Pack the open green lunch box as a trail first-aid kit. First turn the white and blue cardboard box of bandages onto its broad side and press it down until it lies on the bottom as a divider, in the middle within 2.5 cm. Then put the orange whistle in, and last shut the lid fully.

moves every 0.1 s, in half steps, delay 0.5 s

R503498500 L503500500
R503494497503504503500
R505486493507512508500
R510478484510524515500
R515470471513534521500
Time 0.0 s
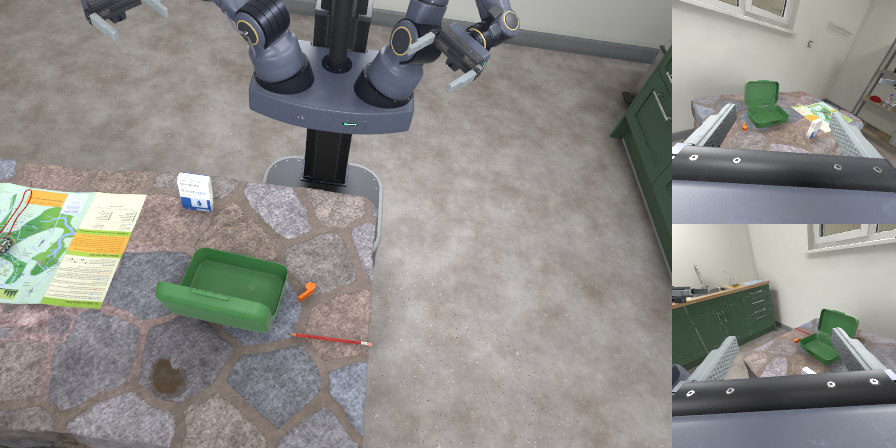C552 R415662497573507432432504427110e403670607 L564664482425507434434483573110e583614578

R519472460517538525500
R520482453519540526500
R525500444519542526500e576404487
R528520434519542526500e575406470
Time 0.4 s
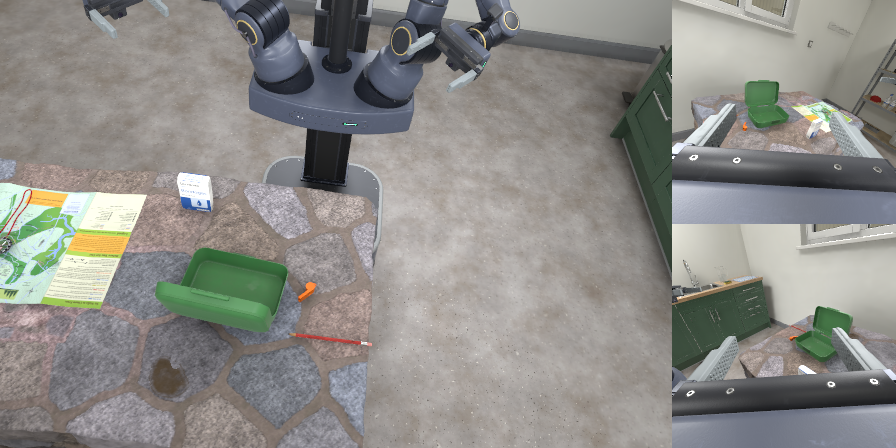C552 R416660495568512428427504432110e405667608 L564664482425507434434483573110e583614578

R528542431519538526500e569410451
R525560434518534521500
R522574439517530517500 L500500500
R521584448515524514500
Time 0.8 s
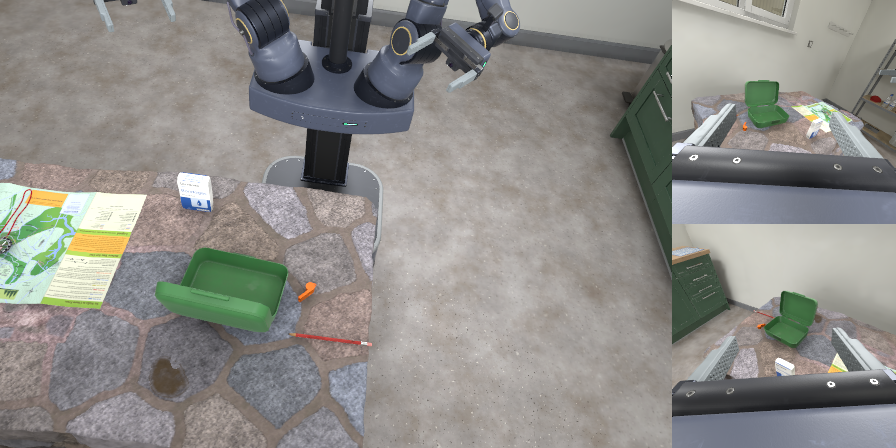C552 R419655486541533415410496456110e419647610 L564664482425507434434483573110e583614578

R519590457512518508500
R516592470511516504500
R514586480510514502500
R514574488508510501500
